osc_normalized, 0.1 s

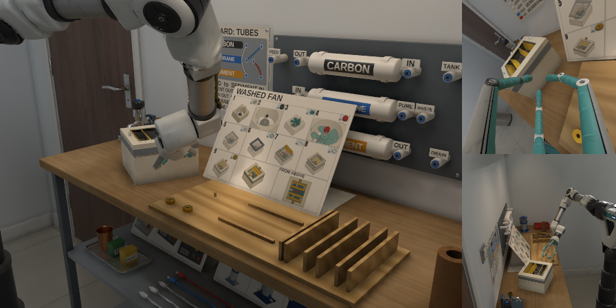R 396 -316 120, 73 51 -45, -21 -46 -86, 34, tips 0 -23 200, 20 11 199, -20 12 199. Base. Camera -600 -951 513, 86 39 -32, 41 -91 -1

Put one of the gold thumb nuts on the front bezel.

[-0.046, -0.030, -0.016, -0.154, 0.072, 0.025, 0.62, 0.000, 0.000, 0.000, 0.000, 0.000, 0.000, 0.000, 0.000, 0.000, 0.000, 0.000, 0.000]
